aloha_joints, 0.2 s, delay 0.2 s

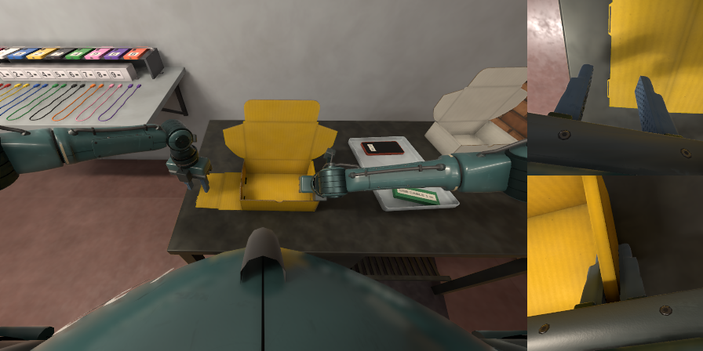R joints 77 40 -113 108 31 -62 94, 496 -160 28, 57 -1 -82, -2 -100 0, 10. L joints 81 41 -104 89 83 -70 39, 488 210 38, 0 0 -100, -20 -98 0, 45. Torso joints 349. Base. Head 0 50. Camera 107 0 543, 65 0 -76, 0 -100 0
[1.411, 0.707, -1.812, 1.555, 1.450, -1.226, 0.677, 0.41, 1.352, 0.693, -1.964, 1.894, 0.541, -1.083, 1.644, 0.09, 0.349, 0.000, 0.000, 0.000, -0.002, 0.867]

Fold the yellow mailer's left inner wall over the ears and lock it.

[1.340, 0.691, -1.809, 1.482, 1.421, -1.175, 0.822, 0.41, 1.348, 0.789, -1.974, 1.905, 0.519, -1.023, 1.598, 0.08, 0.349, 0.000, 0.000, 0.000, -0.002, 0.867]
